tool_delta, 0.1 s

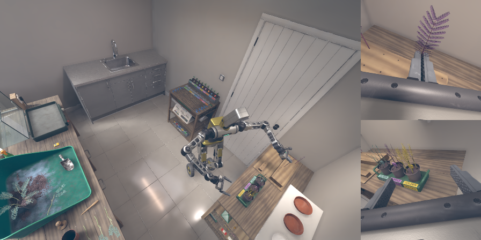R 567 1288 448, 91 26 -33, -35 0 -94, 110. L 1260 1265 726, 72 43 -54, -60 0 -80, 3. Base. Camera 1475, 8 73 68, 99 -11 0

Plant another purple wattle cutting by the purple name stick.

R500500500 L485544470496500502503 B500500500
